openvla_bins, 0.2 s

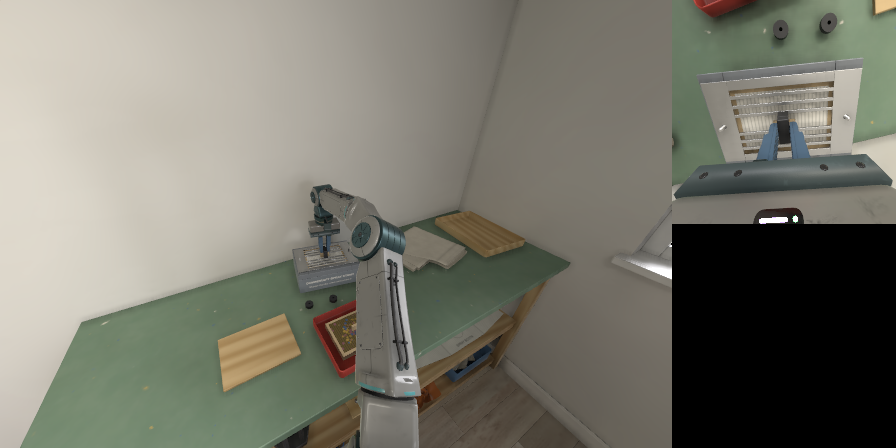R -44 96 923, 0 87 50, -96 14 -24, 16. Base. Camera 1533, 0 -87 -50

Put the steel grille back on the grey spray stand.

128 128 128 128 128 128 110 128 128 128
